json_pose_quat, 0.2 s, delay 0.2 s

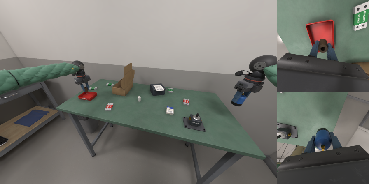R 499 -675 1072, 0 0 -100, 4 -100 0, 45. L 935 344 985, 0 0 -100, 73 -68 0, 27. Base. Head -9 31. Camera 149 -17 1404, 84 -13 -53, -15 -99 0
{"right": {"position": [0.499, -0.675, 1.072], "rotation": [0.001, -1.000, -0.020, 0.001], "gripper": 0.045}, "left": {"position": [0.935, 0.344, 0.985], "rotation": [0.001, 0.918, 0.398, 0.000], "gripper": 0.027}, "base": [0.000, 0.000, 0.000], "head": [-0.150, 0.548]}

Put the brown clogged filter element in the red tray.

{"right": {"position": [0.500, -0.675, 1.072], "gripper": 0.036}, "left": {"position": [0.936, 0.344, 0.935], "rotation": [0.001, 0.918, 0.397, 0.000], "gripper": 0.000}, "head": [-0.152, 0.549]}
